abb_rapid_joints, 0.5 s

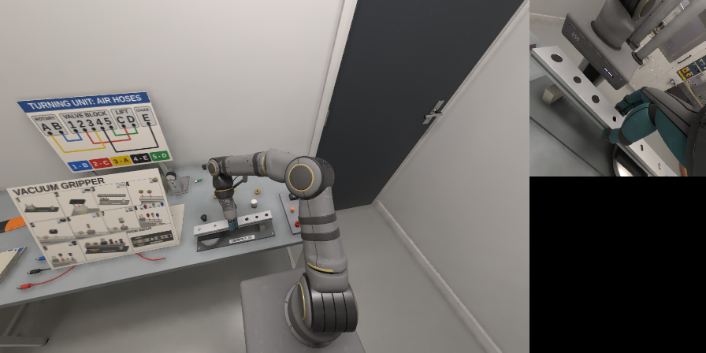R joints 11 45 51 90 -11 90 -136, 359 182 933, 0 -1 -100, -100 1 0, 27, tips 13 19 104, 18 58 105, 4 59 105. Torso joints 545. Base. Camera 19 142 1518, 68 -15 -72, -21 -98 0
MoveAbsJ [11.1,45.1,51.3,90.2,-11.0,89.7,-136.5], vmax, fine, tool0;
g_MoveTo 27.0;
Set_thumb [13.0,18.6,104.5];
Set_index [17.6,57.7,105.4];
Set_middle [4.2,58.6,105.3];
Set_torso [544.6];
Set_base [0.0,0.0,0.0];

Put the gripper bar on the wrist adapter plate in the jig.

MoveAbsJ [10.5,47.0,50.3,90.8,-12.1,87.5,-136.6], vmax, fine, tool0;
g_MoveTo 12.1;
Set_thumb [13.8,35.8,100.1];
Set_index [17.0,45.0,101.5];
Set_middle [3.5,53.6,103.3];
